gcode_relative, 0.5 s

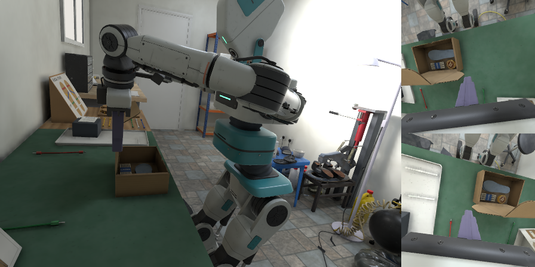R 552 -185 202, 0 24 -97, -2 97 24, 0. L 540 232 202, 0 -24 -97, -2 97 -24, 0. Base. Camera 539 824 422, -34 -90 -27, -94 31 12

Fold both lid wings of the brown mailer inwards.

T1 G91 G1 X-12.8 Y16.3 Z-0.9
T2 G91 G1 X-7.5 Y-17.3 Z-0.2
